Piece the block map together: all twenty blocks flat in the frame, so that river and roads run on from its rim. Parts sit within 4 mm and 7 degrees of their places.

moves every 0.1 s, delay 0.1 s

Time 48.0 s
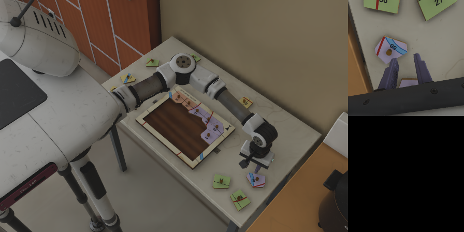C554 R573795397498600500419498559030e508721456

R509510492500503499500
R503509497
R501505500
hold
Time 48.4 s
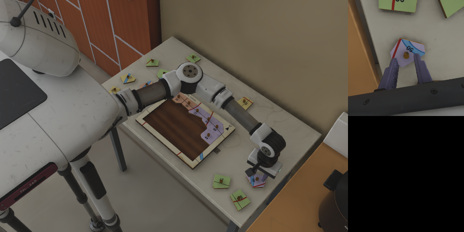C554 R575798395499600500421499561030e510723453

hold
hold
hold
R499506500
R498512499
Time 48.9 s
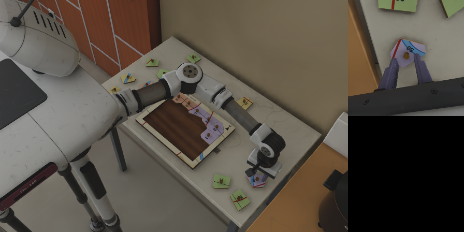C554 R575799395499600500421499561030e510723453

R499513499
R500510500500501500470
R500506500
hold
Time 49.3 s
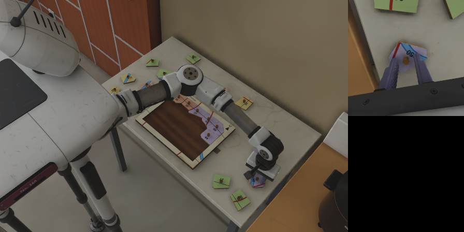C554 R575804395499600500421499562030e510725453

hold
hold
hold
hold
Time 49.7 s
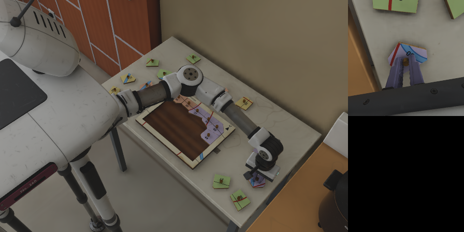C554 R575804395499600500421499562011e510725453

hold
R500498500
R500492500
R499484502499499500500
R494478507499497500500
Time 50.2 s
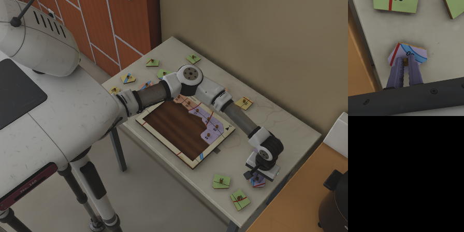C554 R575801395499600500421499562011e509724454

R486476516500494500500
R475483528500490501500e477489532
R465492539500487501500e468495541
R461497545500485500500
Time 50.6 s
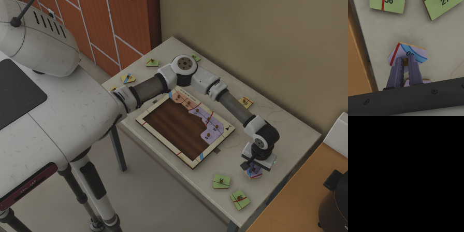C554 R565793406499600500413499550011e500719467

R459499546500485500500
R459501546500485501500
R459501546500485501500
R459501546500485501500
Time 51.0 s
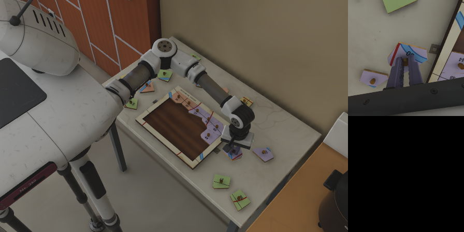C554 R549793424500600500405500531011e480716484

R459500546500485501500
R459500545500485501500
R461501543500486501500
R468503537500488501500
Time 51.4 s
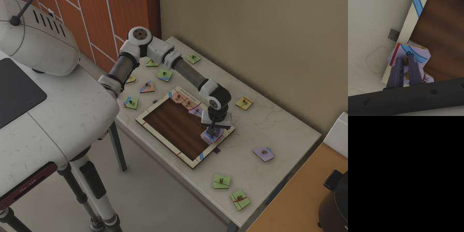C554 R531793444499600499400499509011e457713495

R475505528500490500500
R484508518501493500500
R491510511
R496510505500499501500
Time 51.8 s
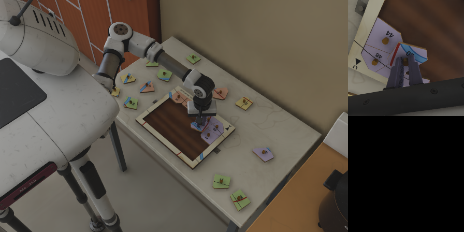C554 R522796455499600500400499496011e446714497

R498509502
hold
hold
hold
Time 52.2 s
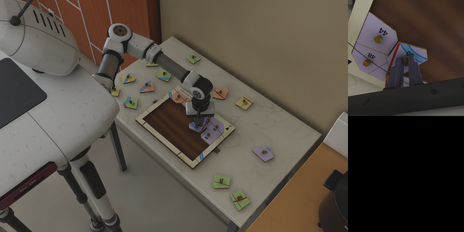C554 R521798455499600499400499496011e446715497

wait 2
R500501500
R500502500500499499500
R500503500
R499505500
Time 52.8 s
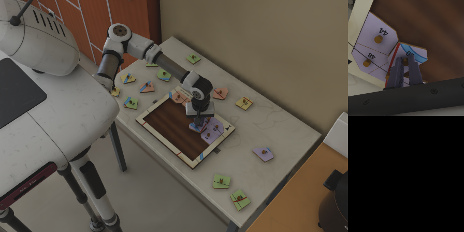C554 R521799455500600500400500495011e446715497

R500506500
R501505499
R501503499
R501502500
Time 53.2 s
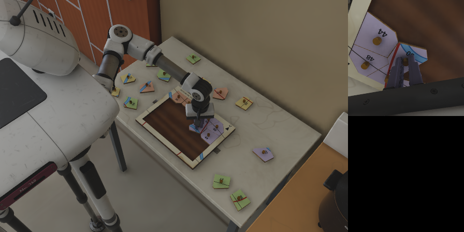C554 R521801455499600499400499495011e446716497

R500501500500500500519
hold
R500500500
hold
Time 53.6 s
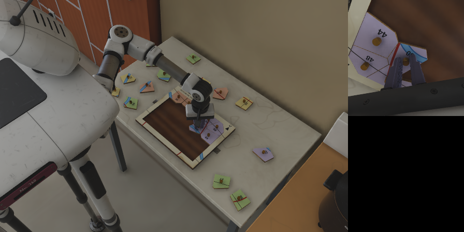C554 R521801455499600499400499495030e446717497

hold
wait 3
R501493500
R503485499
R512482494500502500500
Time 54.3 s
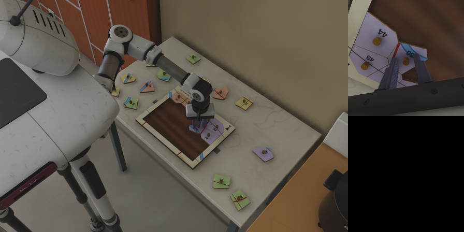C554 R522799455500600500400500495030e446715497

R523484488499505500500
R537490482500507501500
R547496478500509500500
R552499475500510500500
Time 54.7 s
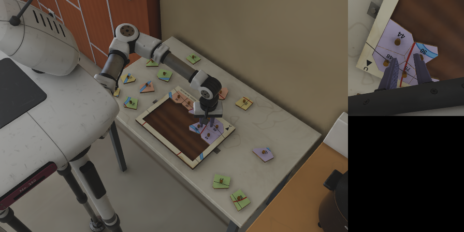C554 R537794448499600499400499505030e462714493

R553500475500510500500
R554500474500510499500
R554501474500510499500
R554501474501510499500
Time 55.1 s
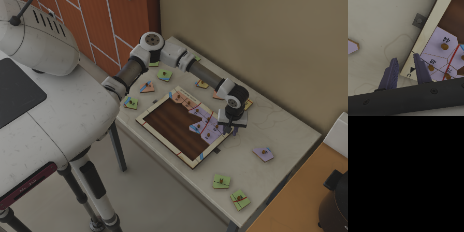C554 R560794437498600499402499520030e485718481

R553500475501510499500
R548501477500509499500
R541504481500507499500
R530507487500505499500
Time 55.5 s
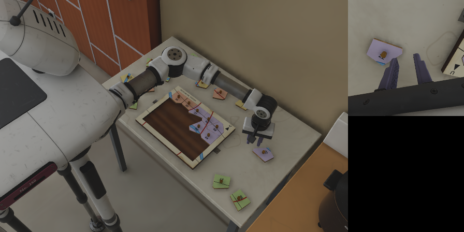C554 R579794427498600499405499532030e502721465

R518509492500504499500
R509510497
R503508500
R501505501
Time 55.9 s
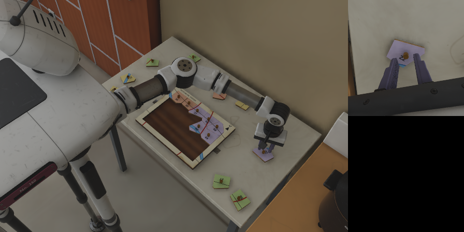C554 R586798424499600499407499536030e505724460

R500502500
hold
hold
R500506501501500501500
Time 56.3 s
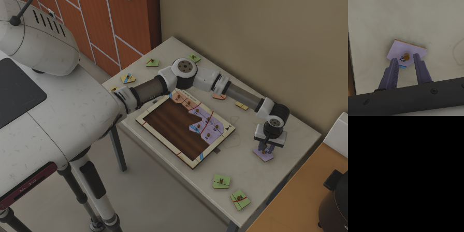C554 R586799424499600499407500536030e505724460

R499511501
R499512500
R500509500500500500470
R500505500
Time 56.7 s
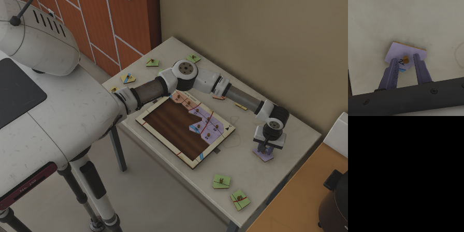C554 R586803424498600500407498536030e506726459

hold
hold
hold
hold
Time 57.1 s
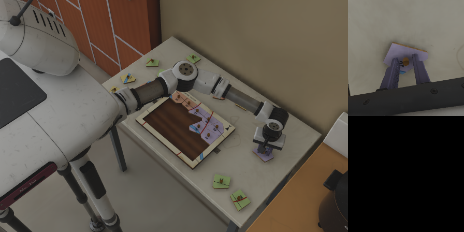C554 R586804424498600500407498536011e506726459

hold
hold
R500499500
R500491500
R498483501500498500500
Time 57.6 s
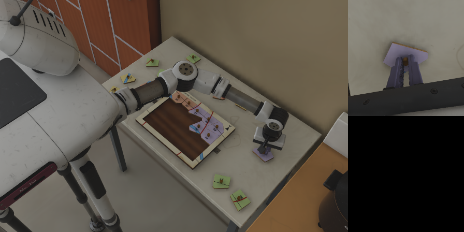C554 R586801424498600500407498536011e506726459

R491478505500486500500
R483477510500473500500
R476483515500463500500
R470492517500457500500
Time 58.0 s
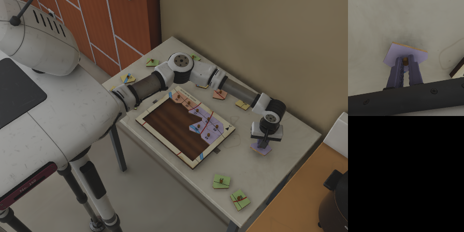C554 R577793429499600500400499492011e500719467

R467498519500454500500e474495527
R467500519500454500500
R467500519500454501500
R467499519500453501500
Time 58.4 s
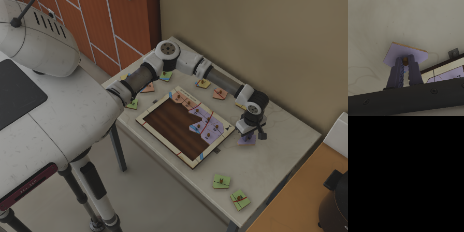C554 R565793437499600501423500437011e488716479

R467500519500453500500
R467500519500454500500
R467500520500454500500
R467500519500454500500
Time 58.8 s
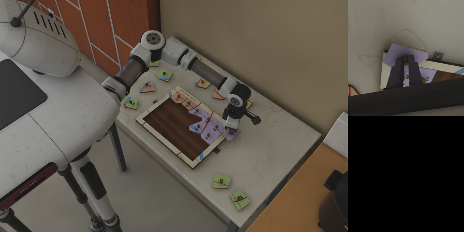C554 R548793446499600500491500400011e474713487

R468500519500453500500
R467500519500453501500
R467500519499454501500
R467500519500454500500
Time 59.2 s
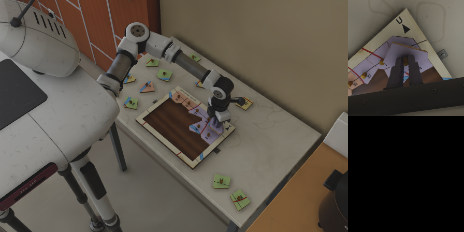C554 R534793454499600500558500418011e460709493

R467500520500454500500
R468500519500454500500
R469502518500455500500
R470505517500458501500
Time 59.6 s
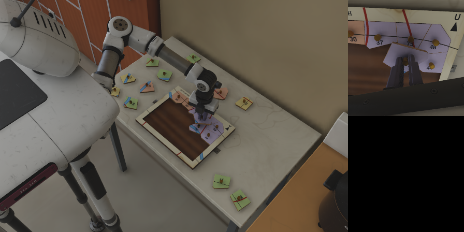C554 R522793462499600500594500466011e444705496

R477508513500468501500e476500503
R486510509500479500500e486505502
R494510504501489500500e496504501
R498509501e500504501
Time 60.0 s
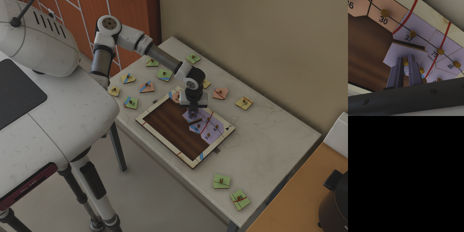C554 R514797466499600500600501501011e437706497

hold
hold
R500500500
hold
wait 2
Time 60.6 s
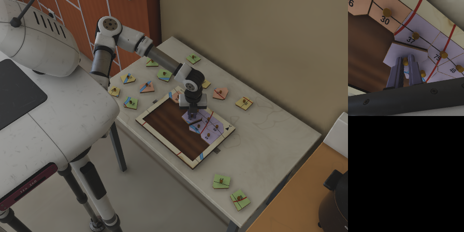C554 R514798466499600500600501501011e437706497

R500501500
R501502500
R501503500500501499500
R500505500
R500505500
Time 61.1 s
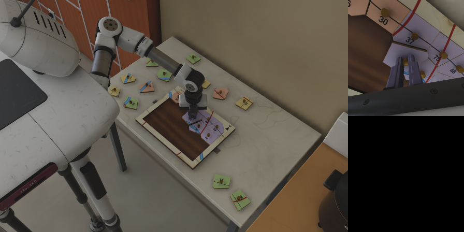C554 R515800466500600500600500500011e437707497

R501504500
R501503500
R501502500
R500502500500500500519
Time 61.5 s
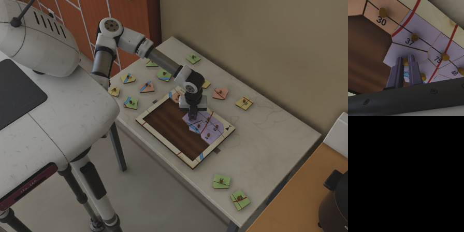C554 R515801466500600500600500500011e438708497

R500501500
hold
hold
hold
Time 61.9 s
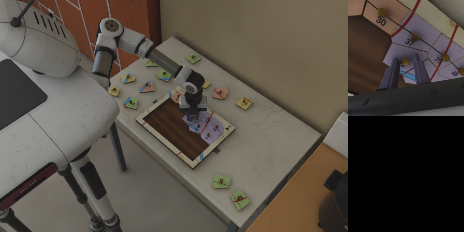C554 R515802466500600500600500500030e438708497

hold
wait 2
R501492501
R503484503500501501500
R510483512500507501500
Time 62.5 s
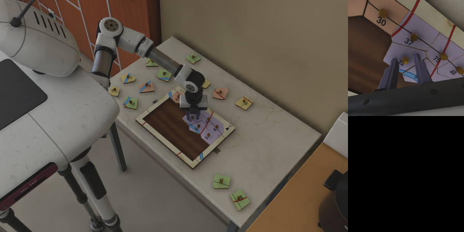C554 R516797467499600500600501498030e438706497

R520486522500515500500
R530492534500522500500
R537497542500527500500
R541500546500529500500
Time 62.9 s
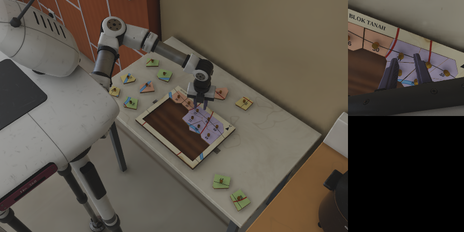C554 R530794482499600500593501464030e444708497

R541500546500529500500
R538501543500527500500
R533503538500524500500
R524506528501518499500
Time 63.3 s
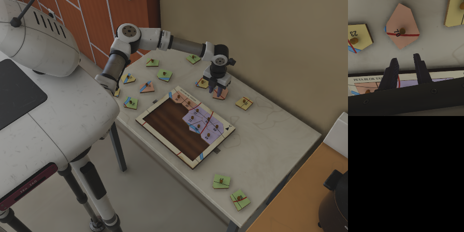C554 R546795500498600499573500432030e458715494

R515508518501512499500
R508509510501506500500
R503509504501502500500
R501505501
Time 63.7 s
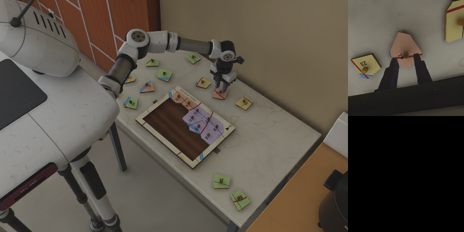C554 R549799503499600500567501426030e463719493

hold
hold
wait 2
R500506500
R500512500
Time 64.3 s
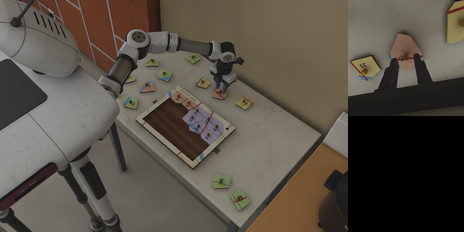C554 R549799503499600500567501426030e463719493

R500513500
R500510501500500500470
R500505501
hold
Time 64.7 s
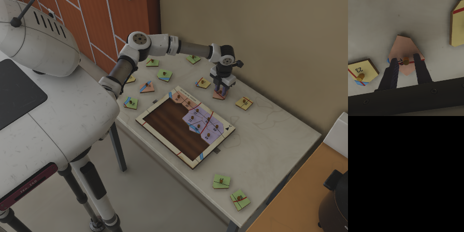C554 R549804504499600500567501426030e463722493

hold
hold
hold
R500499500
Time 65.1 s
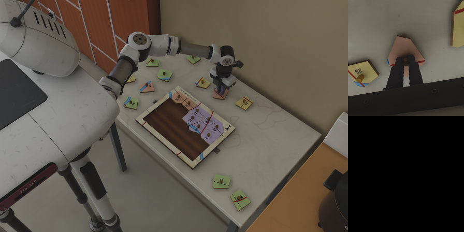C554 R549804504499600500567501426011e463722493

R500492500
R498484499500499500500
R491478495500494500500
R482476489499487500500
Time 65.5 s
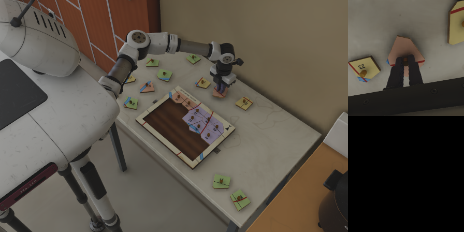C554 R547798503499600500570501429011e461718494

R468482481499477500500
R455492475500469500500
R448498471500465500500
R447499470499464500500e454484503
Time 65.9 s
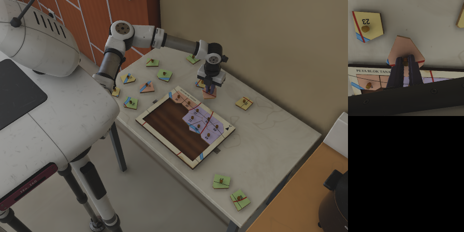C554 R529793493500600501593500464011e443709497

R447500470499464501500e457485500
R449501471499465501500e458487498
R458503475499471501500e467490497
R468505481499478501500
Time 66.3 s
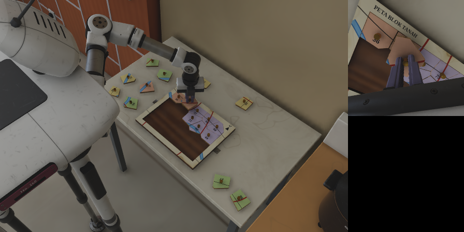C554 R508793481499600500599501513011e426703496

R479509488499485500500
R487511493500491500500
R494510497500495501500
R498508499
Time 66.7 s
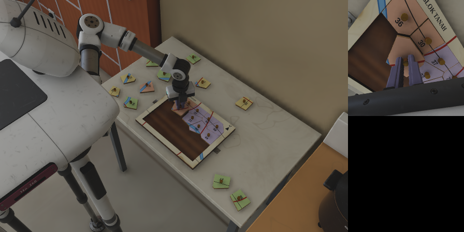C554 R502797477499600500596501529011e422703496

R500505500500500500500
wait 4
R500500500
R500501500
R500503501
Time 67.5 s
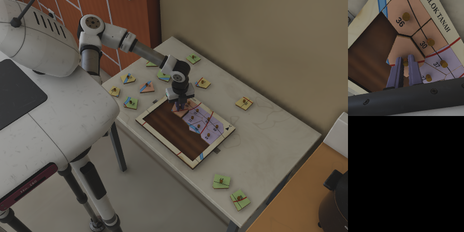C554 R502799477499600500596501529011e422704496

R501505501
R501505500
R501504500
R501504500
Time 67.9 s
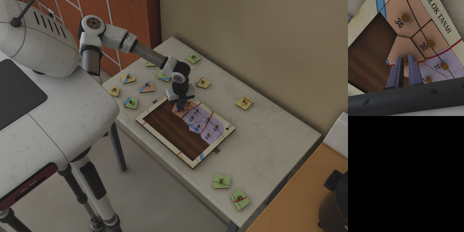C554 R502801478499600500596501529011e423705497

R501503500
R500502500500500501519
hold
R500500500
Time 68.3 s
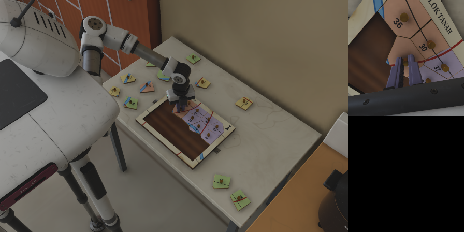C554 R502802477498600500596502529011e424706497

hold
hold
hold
hold
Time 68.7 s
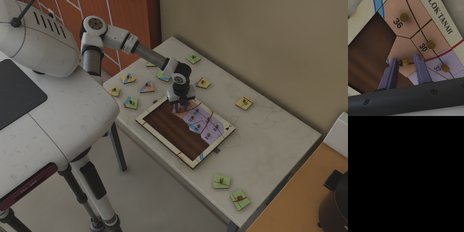C554 R502802478498600500596502529030e424706497

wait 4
R499500500
hold
hold
hold
R499491501500501499500
R497483504
R487482513500505499500
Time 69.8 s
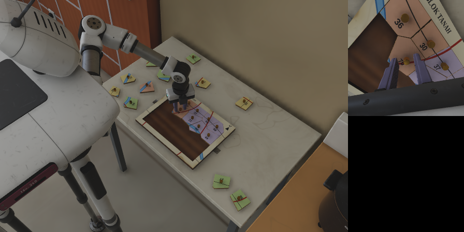C554 R501798478499600500596501528030e421703496

R476486523500510500500
R465492534500515500500
R458497541500518500500
R454500544500519500500
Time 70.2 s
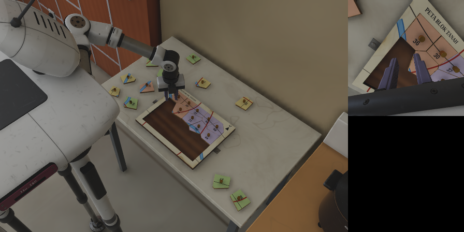C554 R487794492499600500600501508030e405700492

R453501545500519500500
R456501543500518501500
R460502538500516501500
R470505528500512500500
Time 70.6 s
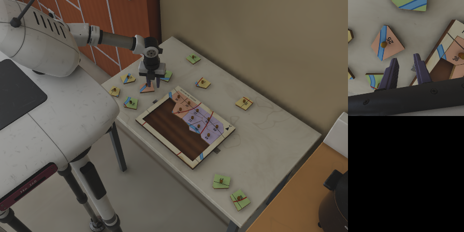C554 R467795512499600499598501479030e390701486

R481508518500508500500
R491509509501505501500
R497509503
R500506500500500500500
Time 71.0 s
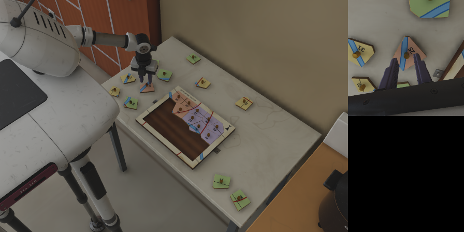C554 R463798515499600500596501473030e387704485

hold
hold
hold
R500505500
R500511500500500499500
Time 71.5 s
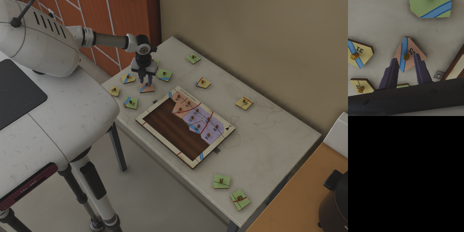C554 R463799515499600499596501473030e387705485

R500512500
R500509500500500500470
R500505500
R500502500
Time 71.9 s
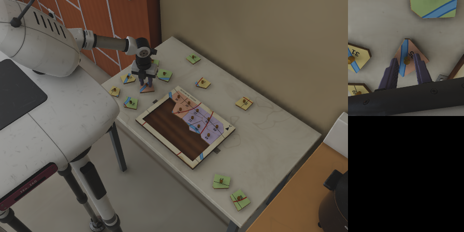C554 R463803515499600499596500473029e387707486

hold
hold
hold
R500499500
R500492500
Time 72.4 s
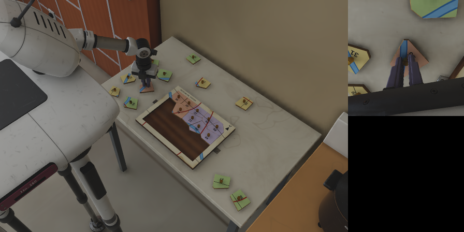C554 R463803515499600499596500473011e387707486

R501483499500502500500
R505479495500513500500
R509479490500526500500
R513484485500536500500e501497500
